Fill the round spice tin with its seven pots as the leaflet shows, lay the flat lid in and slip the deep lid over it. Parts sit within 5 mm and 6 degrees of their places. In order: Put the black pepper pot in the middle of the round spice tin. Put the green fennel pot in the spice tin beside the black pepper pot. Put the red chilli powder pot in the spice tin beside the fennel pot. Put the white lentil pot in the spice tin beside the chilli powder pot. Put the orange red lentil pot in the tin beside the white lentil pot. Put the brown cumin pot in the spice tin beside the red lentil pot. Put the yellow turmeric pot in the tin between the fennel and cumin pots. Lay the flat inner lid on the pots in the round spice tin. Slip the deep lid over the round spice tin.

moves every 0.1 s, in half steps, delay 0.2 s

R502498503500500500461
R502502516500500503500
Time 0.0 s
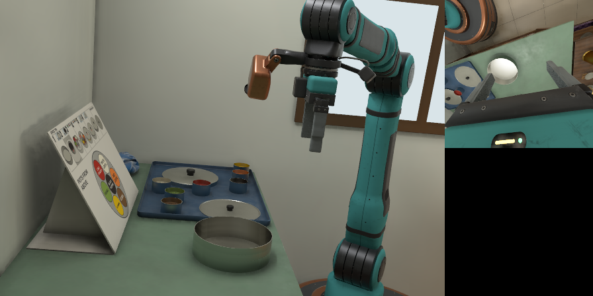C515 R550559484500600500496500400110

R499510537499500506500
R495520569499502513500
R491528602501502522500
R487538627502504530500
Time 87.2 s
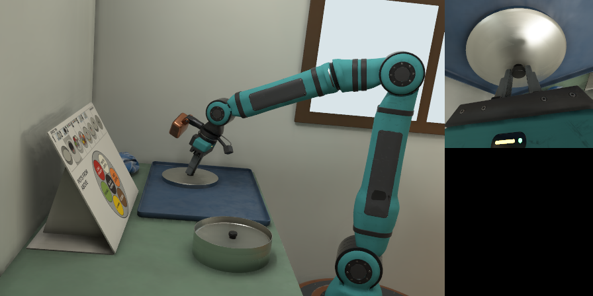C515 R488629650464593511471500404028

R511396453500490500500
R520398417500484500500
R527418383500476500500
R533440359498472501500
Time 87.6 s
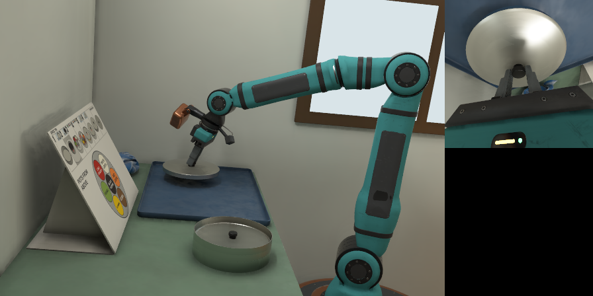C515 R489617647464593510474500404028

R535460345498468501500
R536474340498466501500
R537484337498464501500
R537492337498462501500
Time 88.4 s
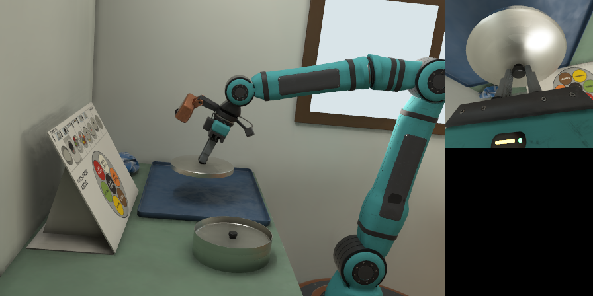C515 R499606602462593498507501400028

R538496336497458500500
R538498336497458500500
R538498336498460501500
R538498336498460501500
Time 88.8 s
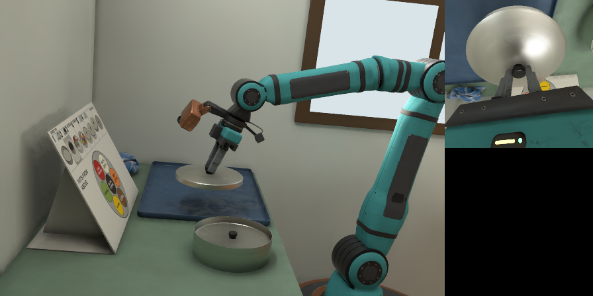C515 R505606578464593490528500404028

R538498336498462501500
R540500337497464500500
R540504337497466500500
R539508340499470498500
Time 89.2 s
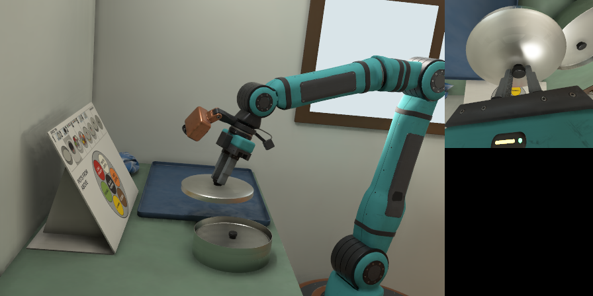C515 R510606554466593483547501412028

R536514350499474498500
R533518367499478498500
R527522393497484500500
R521526422
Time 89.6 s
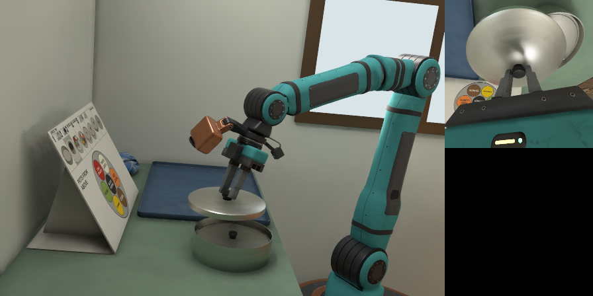C515 R516608530470593478560501420028

R514524451
R507518475
hold
hold
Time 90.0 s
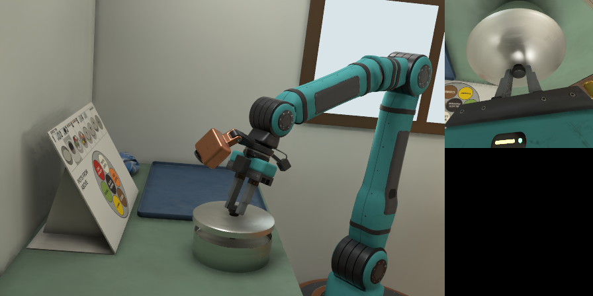C515 R519612518471593476564500423028

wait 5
R502496503
hold
hold
hold
R501500502
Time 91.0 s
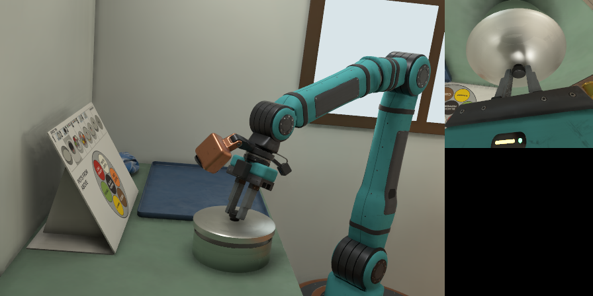C515 R520612518471593476564500423028

R501502502
R501508502
R503510500
R503512500
R503512500
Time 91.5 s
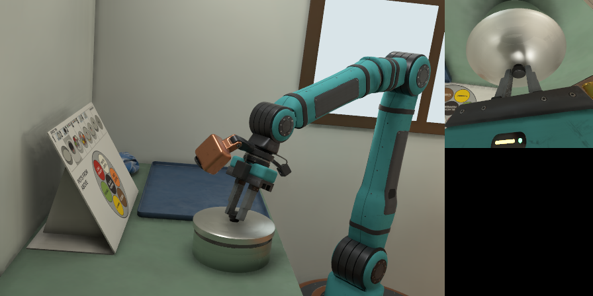C515 R519614518471593476564500423028

R501512502
R502512503
R502512503
R502512503
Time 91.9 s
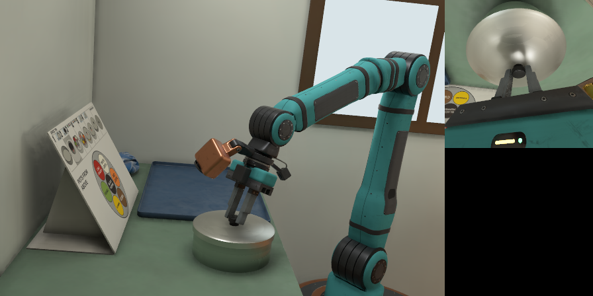C515 R519616518471593476564500423028

R501512502
R501510502
hold
hold
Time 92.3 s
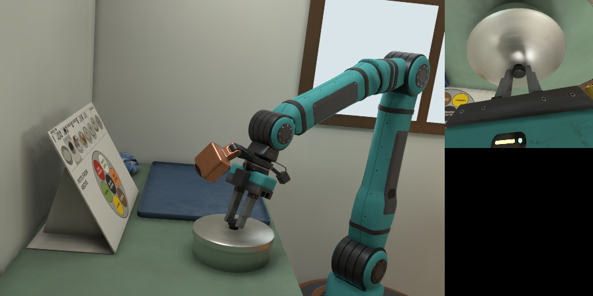C515 R519618518471593475564499423028

hold
R503500500500500500520
hold
hold
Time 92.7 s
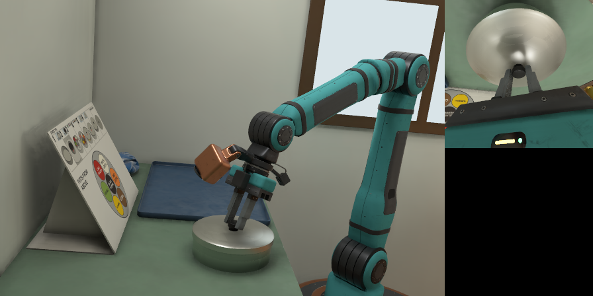C515 R519619518471593476564500423040

R501498502
R502494503
R507478507
R516456513500500500522
R528428522
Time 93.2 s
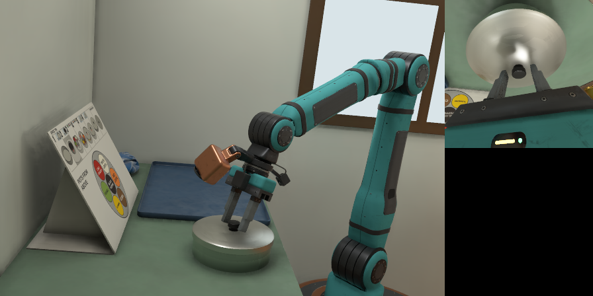C515 R520619518471593476564500423048

R539408531
R544402535
R543408536
R536424531
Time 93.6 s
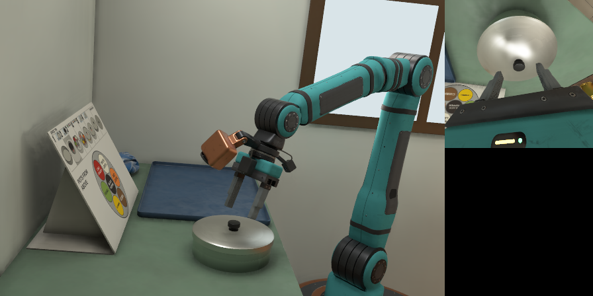C515 R524607521471593476564500423070

R529442524
R518464515
R510480508
hold
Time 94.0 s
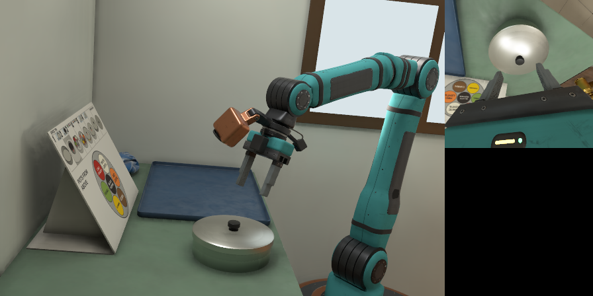C515 R529597525471593476564500423070

hold
hold
hold
hold
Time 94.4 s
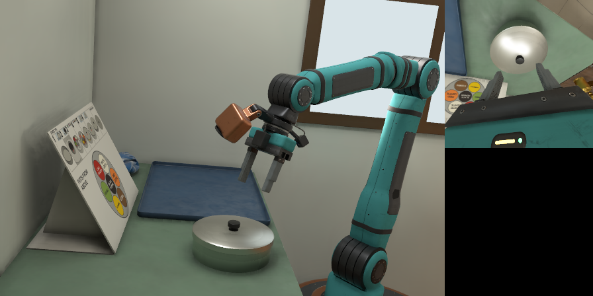C515 R529596526471593476564500423070

hold
hold
hold
hold
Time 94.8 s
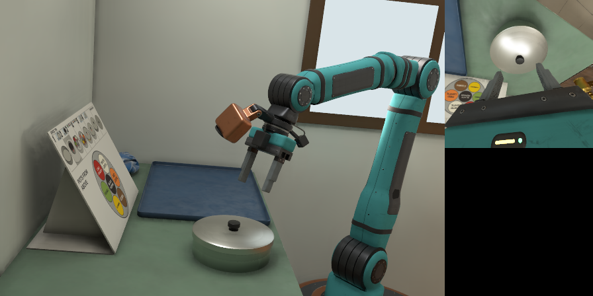C515 R529596526471593476564500423070

hold
hold
hold
hold
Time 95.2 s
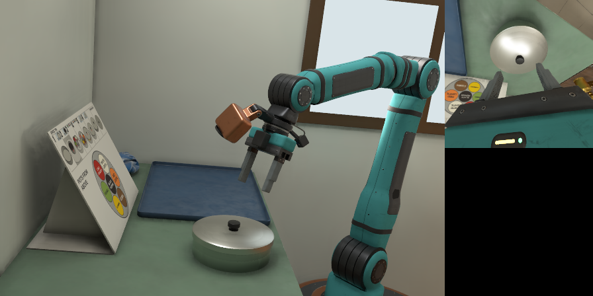C515 R529596526471593476564500423070

done
